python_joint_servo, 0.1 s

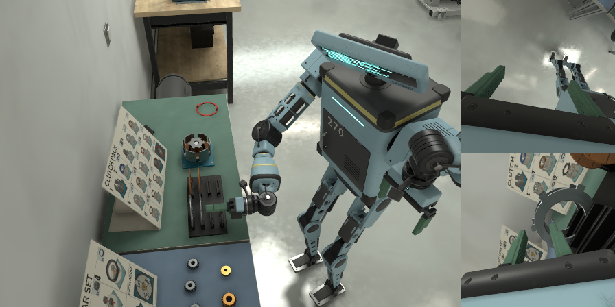R joints 58 2 -79 69 -41 -86 157, 609 -39 107, 94 -34 0, -17 -47 -86, 40. L joints 20 125 17 110 133 -101 26, 275 408 446, 0 0 -100, 0 -100 0, 110. Torso joints 512. Base. Camera 879 732 1217, -29 -63 -71, -90 43 -1
right.servo_j([1.021, 0.032, -1.382, 1.199, -0.721, -1.493, 2.736])
right.gripper.move(0.040)
left.servo_j([0.344, 2.178, 0.292, 1.921, 2.321, -1.770, 0.462])
left.gripper.move(0.110)
torso.move(0.512)
base.move(0.000, 0.000, 0.000)

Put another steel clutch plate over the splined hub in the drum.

right.servo_j([1.029, 0.035, -1.370, 1.169, -0.714, -1.451, 2.753])
